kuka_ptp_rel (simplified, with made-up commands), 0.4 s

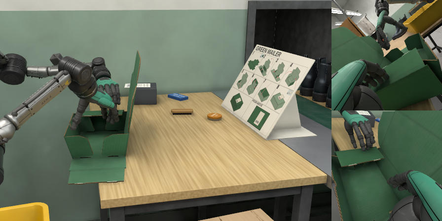R joints 8 38 -5 129 60 -78 11, 404 -143 865, -17 33 -93, 88 47 0, 96, tips 15 -12 123, 21 106 124, 4 106 125, -12 107 122, -28 104 102. L joints 39 33 -31 80 106 -76 -80, 497 94 823, -1 -49 -87, 5 87 -49, 68, tips 15 -5 124, 21 -88 126, 4 -89 125, -12 -88 122, -27 -89 109. Torso joints 227. Base. Camera 231 -1189 1211, 34 89 -29, 93 -36 0

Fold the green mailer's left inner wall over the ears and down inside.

R: PTP_REL {A1 13.11, A2 -11.65, A3 -28.20, A4 3.85, A5 -40.09, A6 -16.18, A7 27.64}
L: PTP_REL {A1 -0.01, A2 0.06, A3 0.02, A4 0.18, A5 -0.01, A6 0.03, A7 0.12}
L: GRIP(53.3)
